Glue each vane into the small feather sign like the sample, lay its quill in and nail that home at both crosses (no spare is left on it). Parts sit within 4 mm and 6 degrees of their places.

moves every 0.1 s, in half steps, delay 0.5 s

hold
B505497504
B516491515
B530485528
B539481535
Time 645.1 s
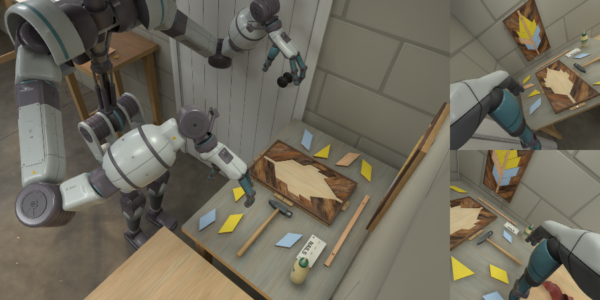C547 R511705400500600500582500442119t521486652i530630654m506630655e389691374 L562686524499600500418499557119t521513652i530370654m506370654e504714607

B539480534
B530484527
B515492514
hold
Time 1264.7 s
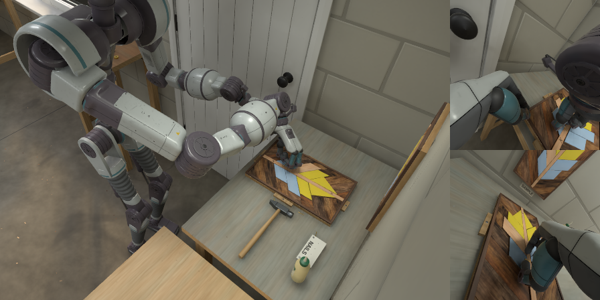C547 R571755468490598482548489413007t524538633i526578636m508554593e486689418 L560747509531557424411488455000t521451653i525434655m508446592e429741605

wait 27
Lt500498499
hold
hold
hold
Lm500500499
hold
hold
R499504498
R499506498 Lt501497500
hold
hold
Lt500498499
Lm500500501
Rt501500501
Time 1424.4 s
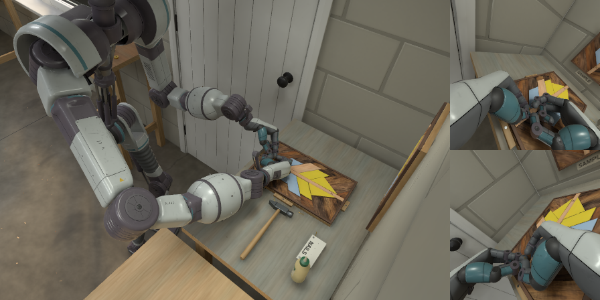C547 R560751474498542591599513497003t524541633i527575635m508554593e446688365 L557753479523558422413477456000t520450653i525434656m509446588e435751578

hold
hold
hold
R502494493 Li500502500
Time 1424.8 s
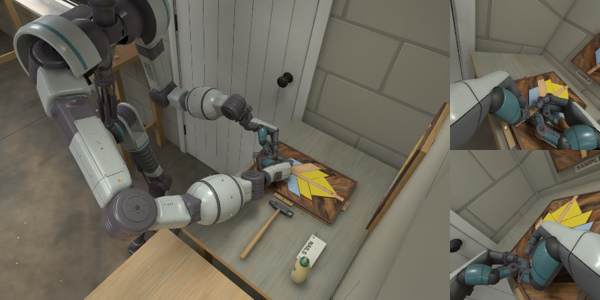C547 R560750471498542591599513497003t524541633i527575635m508554593e445687364 L557753479523558422413477456000t520450653i525434655m509446588e435751578

R504490484
R504486478e495486491
R502488479
R502490487
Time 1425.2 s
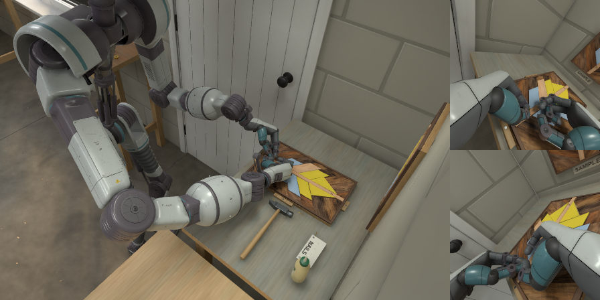C547 R560749470498542591599513497003t524541633i527575635m508554593e444687363 L557753479524558422413477456000t520450653i526434655m509446588e435751578

hold
R500500500
L500500500
hold
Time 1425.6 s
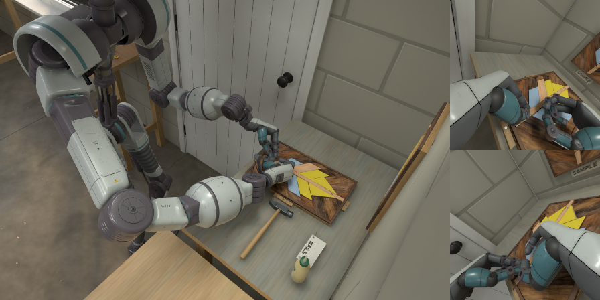C547 R560747466498542591599513496003t524541633i527575635m508554593e443685362 L557753479524558422413477456000t520450653i526434656m509446588e436751578

Rt500498503i499504505m500500503
Rt500486514i497519516m499502519
Rt499466520i502538519m498524546
Rt499455515i504544511m499563555
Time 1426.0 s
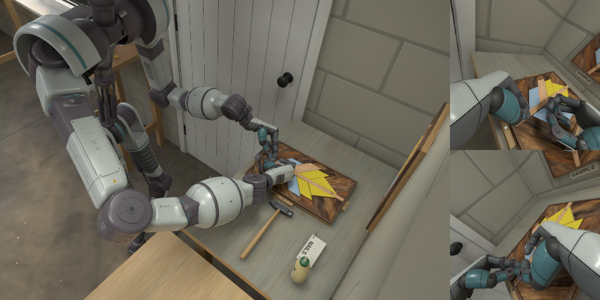C547 R561746466498542591599513497003t524541633i527575635m508554593e443685362 L557753479524558422413477456000t520450653i526434656m509446588e435751578

Rt498463504i508531501m500565538
Rt498479497i507514498m502543514
Ri504504499m502522501
Rm502511499
hold
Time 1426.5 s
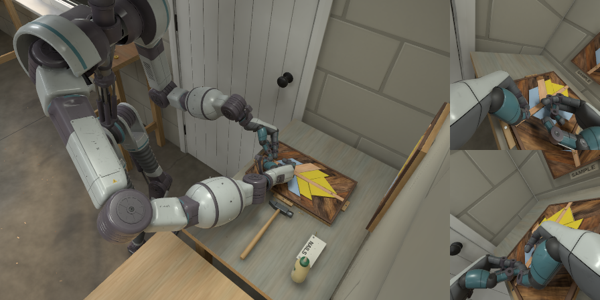C547 R560746466498542591599513497049t524516652i526606655m507566630e443685362 L557753479524558422413477456000t520450653i526434656m509446588e435751578

hold
hold
hold
hold
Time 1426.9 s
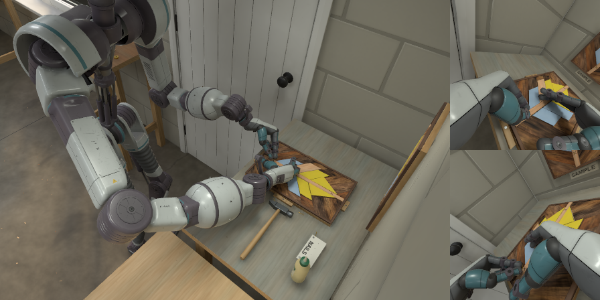C547 R560746466498542591599513497119t522487652i533628654m508626656e443685362 L557753479524558422413477456000t520450653i526434656m509446588e435751578

hold
hold
Lt500498499
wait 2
Lt501498499
hold
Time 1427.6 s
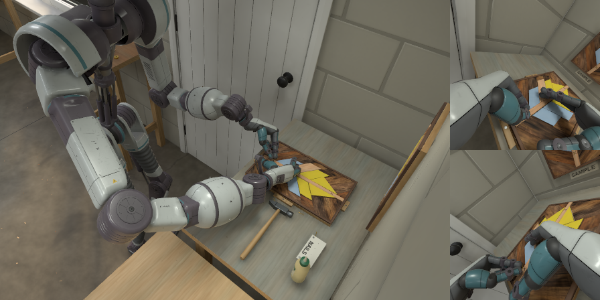C547 R560746466498542591599513497119t521487652i533629654m509630655e443685362 L557753479524558422413477456000t520450653i526434656m509446588e435751578

hold
hold
hold
hold
Lt501497500
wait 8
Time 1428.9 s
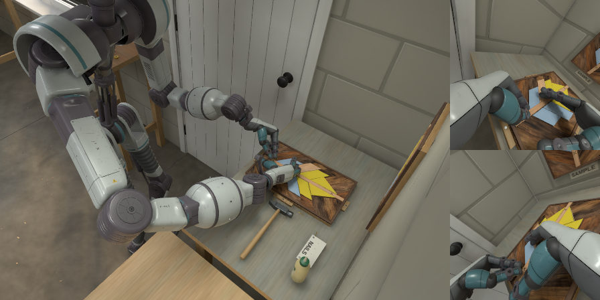C547 R560746466498542591599513497119t521487652i533629654m509630655e443685362 L557753479524558422413477456000t520451653i526434656m509446588e435751578

hold
hold
hold
hold
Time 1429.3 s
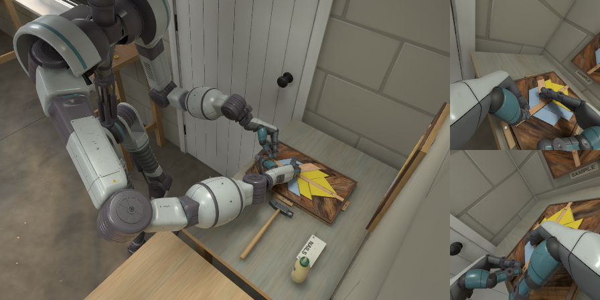C547 R560746466498542591599513497119t521487652i533629654m509630655e443685362 L557753479524558422413477456000t520451653i526434656m509446588e435751578

hold
hold
hold
hold
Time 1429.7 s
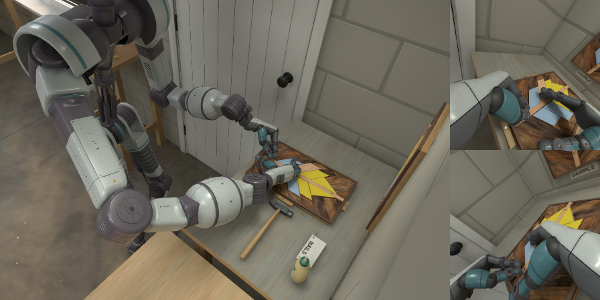C547 R560746466498542591599513497119t521487652i533629654m509630655e443685362 L557753479524558422413477456000t520451653i526434656m509446588e435751578

hold
hold
hold
hold
hold
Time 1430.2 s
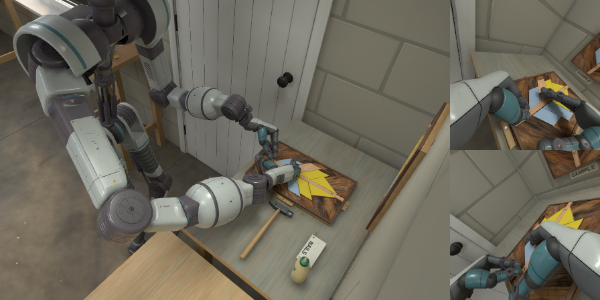C547 R560746466498542591599513497119t521487652i533629654m509630655e443685362 L557753479524558422413477456000t520451653i526434656m509446588e435751578

hold
hold
hold
hold
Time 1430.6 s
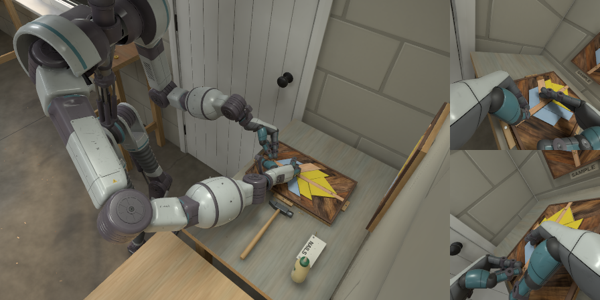C547 R560746466498542591599513497119t521487652i533629654m509630655e443685362 L557753479524558422413477456000t520451653i526434656m509446588e435751578

hold
hold
hold
hold
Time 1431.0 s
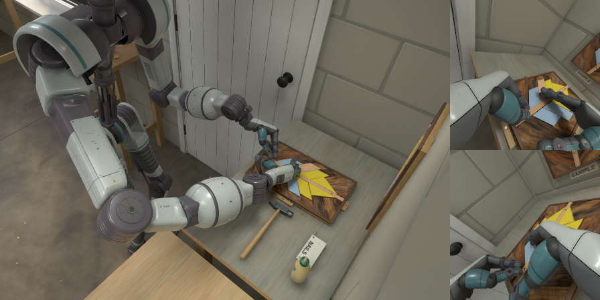C547 R560746466498542591599513497119t521487652i533629654m509630655e443685362 L557753479524558422413477456000t520451653i526434656m509446588e435751578

hold
hold
hold
hold
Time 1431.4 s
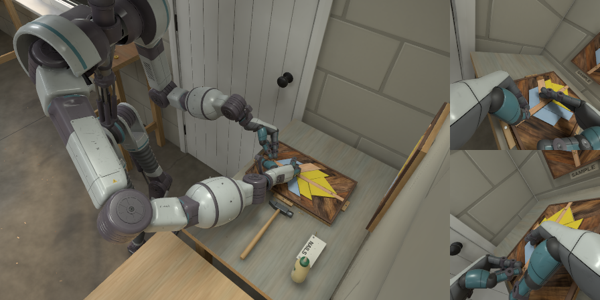C547 R560746466498542591599513497119t521487652i533629654m509630655e443685362 L557753479524558422413477456000t520451653i526434656m509446588e435751578

Lt501498499
hold
hold
hold
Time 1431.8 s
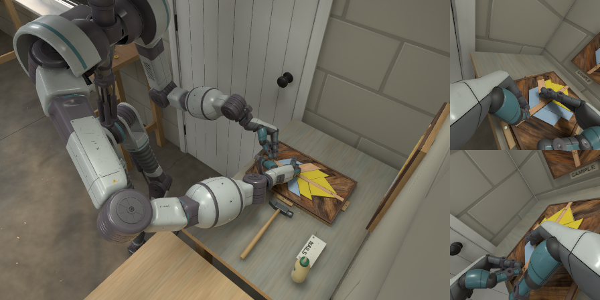C547 R560746466498542591599513497119t521487652i533629654m509630655e443685362 L557753479524558422413477456000t520451653i526434656m509446588e435751578

hold
hold
hold
hold
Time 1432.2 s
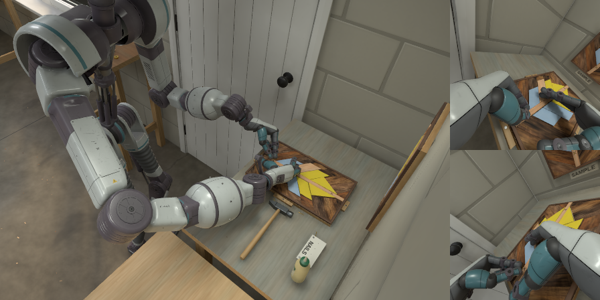C547 R560746466498542591599513497119t521487652i533629654m509630655e443685362 L557753479523558422413477456000t520451653i526434656m509446588e435751578

hold
hold
Lt501497499
hold
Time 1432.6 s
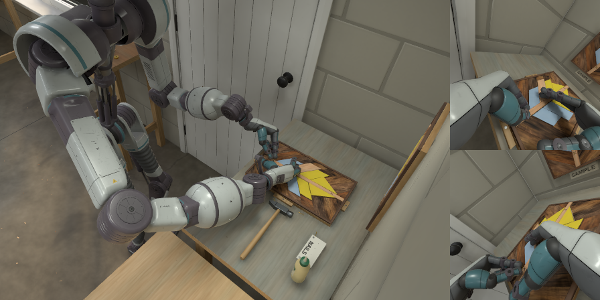C547 R560746466498542591599513497119t521487652i533629654m509630655e443685362 L557753479524558422413477456000t520451653i526434656m509446588e435751578

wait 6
L500496500t501496499i500503499
L499492502m500500499
L498486509t501499500i500500499m500500501
L498484515t501504500i500495500m500500503
L498484521t500507500i499492500m500500505e504494522
L497486524t500507500e501492525
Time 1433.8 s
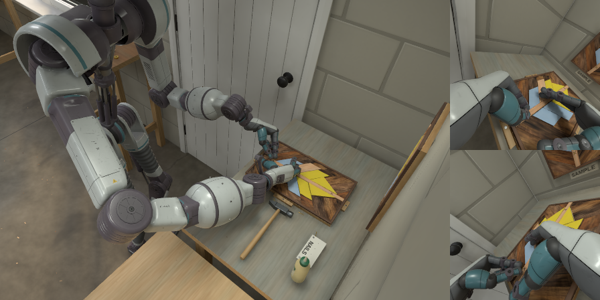C547 R560746466498542591599513497119t521487652i533629654m509630655e443685362 L557753479524558422413477456000t520450652i526434655m509446588e435751578

L498490521e500494521
L498494515t501501500e498496515
L498500509e498498509
Li500501500e499500502
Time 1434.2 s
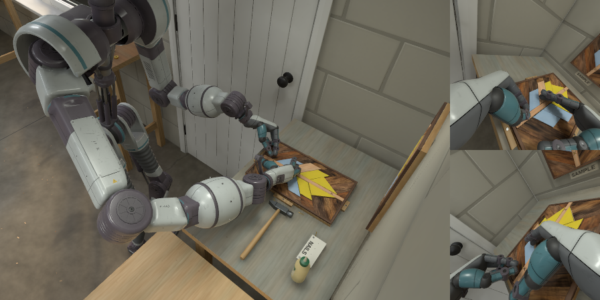C547 R560746466498542591599513497119t521487652i533629654m509630655e443685362 L557750482524558422413477456000t521454652i525430655m509446591e436751580

Lt500499501
hold
Lt500501501i500502500
Lt500498500i500505500
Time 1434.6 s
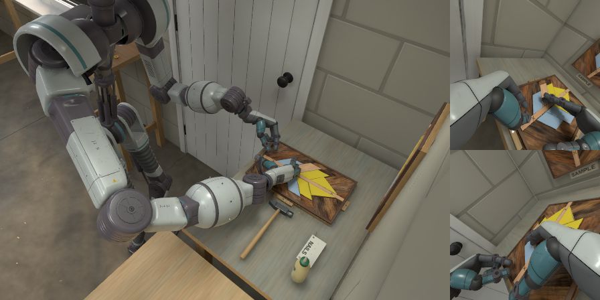C547 R560747466498542591599513497119t521487652i533629654m509630655e443685362 L556748485523558422413477456001t521457652i525426655m509446593e435750584

Lt500494500i500506500
Li500507500
Lt500494500
Lt501497499i501505499
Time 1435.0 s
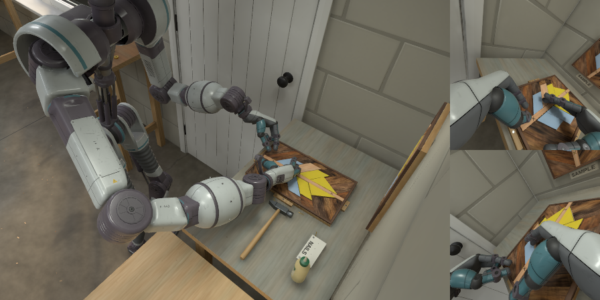C547 R560746466498542591599513497119t521487652i533629654m509630655e443685362 L556748485524558422413477456000t521457653i525427655m509446593e435750584

Lt501489496i502511496m500500498
Lt501493498i501505498m500500496
Lt500494499
Lt500496499i500503499m500500496
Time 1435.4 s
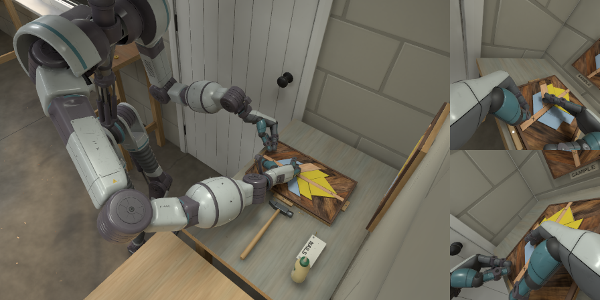C547 R560746466498542591599513497119t521487652i533629654m509630655e443685362 L556748485524558422413477456000t521452654i525434655m509446593e435750584

Li501504499m500500496
hold
hold
hold
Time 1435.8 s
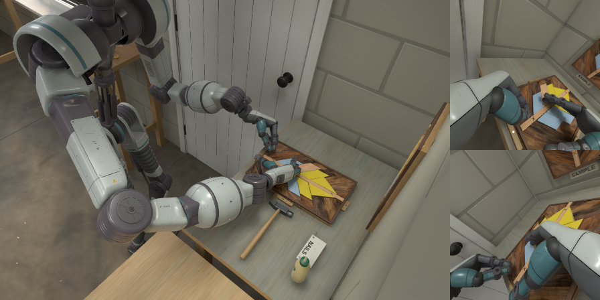C547 R560746466498542591599513497119t521487652i533629654m509630655e443685362 L556748485524558422413477456000t521450653i525434655m509446589e435750584

hold
Lt500497499i500504499
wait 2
Lt500497499i501503499
Lt500498499i501502499m500500501
Lt501497498i501503499
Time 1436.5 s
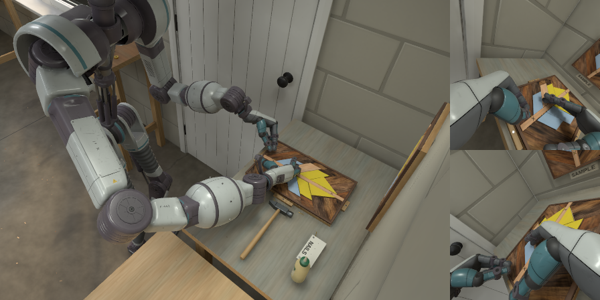C547 R560746466498542591599513497119t521487652i533629654m509630655e443685362 L556748485524558422413477456000t521450653i525434655m509446585e435750584

hold
Lt500497499
Lm500500499
hold
hold
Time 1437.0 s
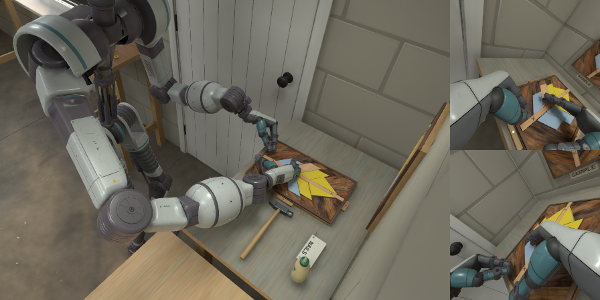C547 R560746466498542591599513497119t521487652i533629654m509630655e443685362 L556748485524558422413477456000t521451653i525434655m509446586e435750584

hold
hold
hold
hold
hold
hold
Li500502499
hold
hold
hold
hold
hold
hold
hold
hold
hold
hold
hold
hold
hold
hold
hold
hold
hold
hold
hold
hold
Lt500498499
hold
hold
hold
hold
hold
hold
hold
hold
hold
hold
hold
Lt500497499
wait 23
Lt500498499
hold
hold
hold
hold
hold
Lt500499500i501500500m500500502
Lt500503500i500496500m500500505
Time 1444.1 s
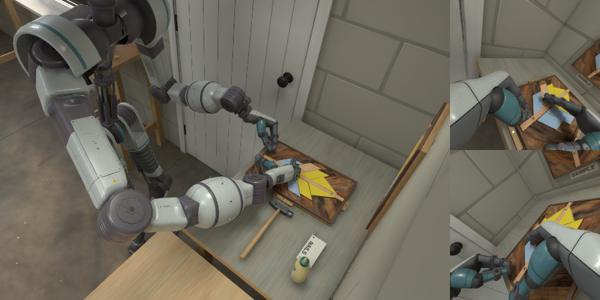C547 R560746466498542591599513497119t521487652i533629654m509630655e443685362 L556748485524558422413477456000t521451652i525434655m509446585e435750584

Lt500505501i499494501m500500507
hold
Lt500502501i499498500
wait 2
Lt501499500
hold
Li500501500
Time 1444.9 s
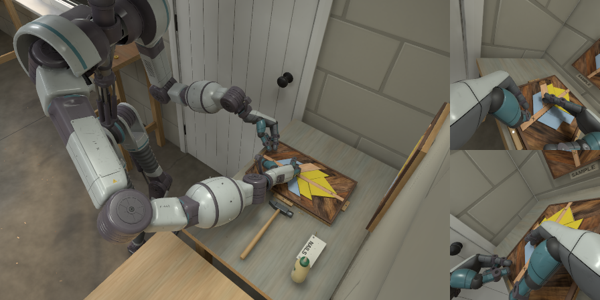C547 R560746466498542591599513497119t521487652i533629654m509630655e443685362 L556748485524558422413477456000t521456653i525429655m509446592e435750584

Lt500499500
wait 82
L521508487
L539518478
L540522473
L529520477e523504481
L514514485e513502488
L507510494e503500495
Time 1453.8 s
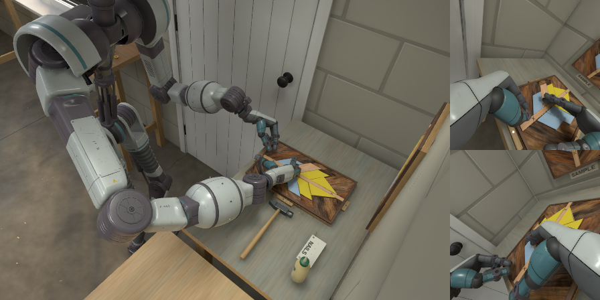C547 R560746466498542591599513497119t521487652i533629654m509630655e443685362 L557748485524558422413477456000t521454653i524430655m509446592e437750583

L502506499e497500497
L500506500e498500499
Le498500501
R500500500
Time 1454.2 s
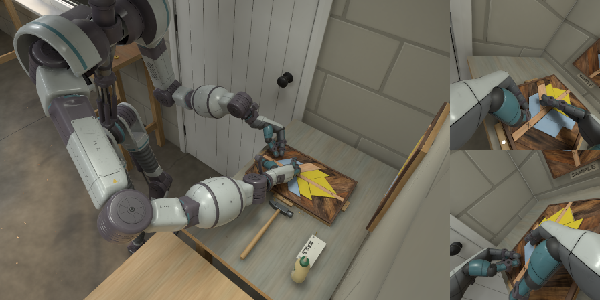C547 R561747466498542591599513497119t521487652i533629654m509630655e443685362 L564753480523559422413477456000t521454653i524430655m509446592e442751578

hold
hold
hold
hold
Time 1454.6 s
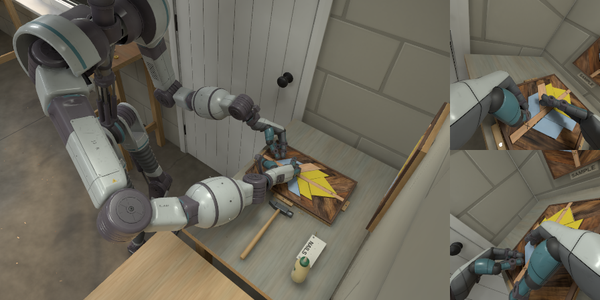C547 R560747466498542591599513497119t521487652i533629654m509630655e443685362 L565754480524558422413477456000t521454653i525430655m509446592e442751578

hold
hold
hold
Li499499500
hold
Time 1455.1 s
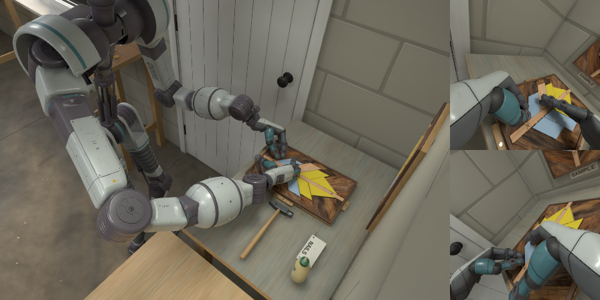C547 R560747466498542591599513497119t521487652i533629654m509630655e443685362 L565754480524558422413477456000t521454653i525430655m509446592e442751578

hold
hold
hold
hold
hold
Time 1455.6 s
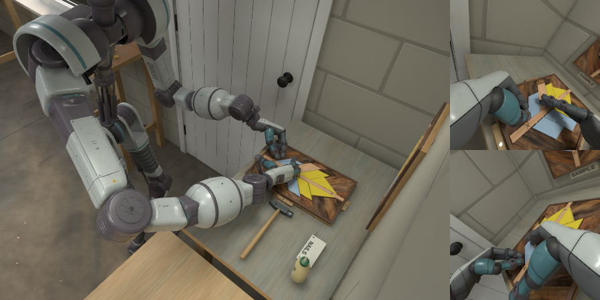C547 R560746466498542591599513497119t521487652i533629654m509630655e443685362 L565754480524558422413477456000t521454653i524430655m509446592e442751578

hold
hold
hold
hold
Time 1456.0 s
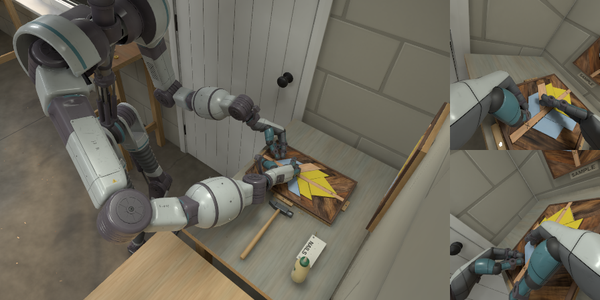C547 R560746466498542591599513497119t521487652i533629654m509630655e443685362 L565754480524558422413477456000t521454653i524430655m509446592e442751578

hold
hold
Li499499500
hold
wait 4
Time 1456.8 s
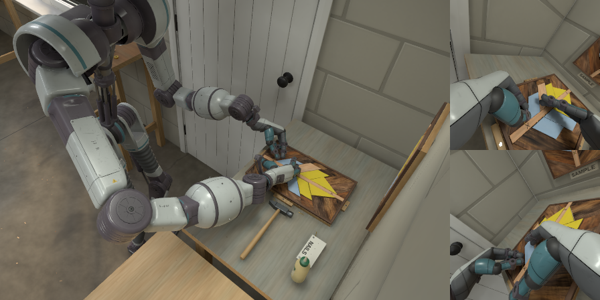C547 R560746466498542591599513497119t521487652i533629654m509630655e443685362 L565754480524558422413477456000t521454653i524430655m509446592e442751578

hold
hold
hold
hold
